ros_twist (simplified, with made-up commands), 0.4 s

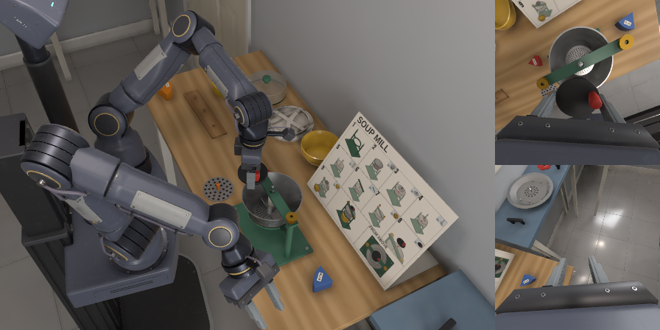R 308 -491 304, 29 -50 -82, -86 -51 0, 42. L 393 -92 263, 0 1 -100, -38 -93 -1, 78. Base. Camera 152 -863 1225, 19 63 -76, 96 -28 0

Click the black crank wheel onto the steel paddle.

right_twist: {linear: {x: 0.000, y: 0.000, z: 0.000}, angular: {x: 0.00, y: 0.00, z: 0.00}}
right_gripper: {position: 0.042}
left_twist: {linear: {x: 0.020, y: -0.030, z: -0.006}, angular: {x: -0.01, y: 0.01, z: 0.22}}
left_gripper: {position: 0.068}
cmd_vel: {linear: {x: 0.000, y: 0.000}, angular: {z: 0.000}}
